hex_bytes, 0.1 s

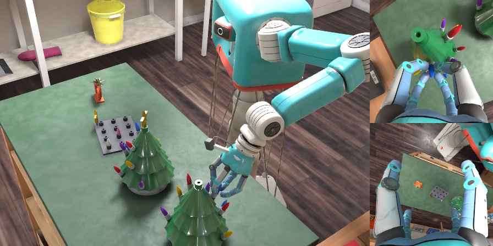R -85 481 1504, 0 100 0, 17 0 -98, 126, tips 0 -73 123, 72 0 123, 0 72 123, -72 0 123. L 96 798 754, -45 88 -17, -70 -23 67, 19, tips 0 16 123, 16 0 123, 0 -16 123, -16 0 123. Base. Camera 970, 1 62 79, 100 -1 0

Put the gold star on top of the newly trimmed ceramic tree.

80080080080080080000080080080080080080080080080080080080080280E79F800800800D94800800800800800800800800800800800800800800800
